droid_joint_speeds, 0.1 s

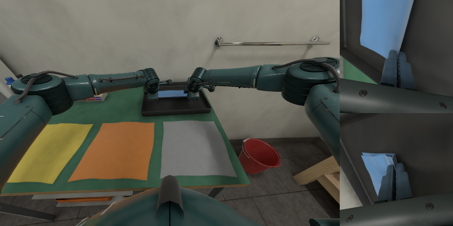R joints 101 19 -117 69 -102 49 -34, 683 -114 30, 58 4 -82, -81 -7 -58, 2. L joints 93 17 -101 70 64 -64 -23, 667 88 32, 57 4 -82, -82 -6 -57, 2. Torso joints 263. Base. Head 0 41. Camera 113 0 398, 75 0 -66, 0 -100 0

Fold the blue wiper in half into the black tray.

[0.02, 0.03, -0.01, 0.08, -0.05, -0.02, 0.05, 0.88, 0.00, 0.01, 0.01, 0.04, 0.00, -0.03, 0.05, 0.89, 0.000, 0.000, 0.000, 0.00, 0.00, 0.00]
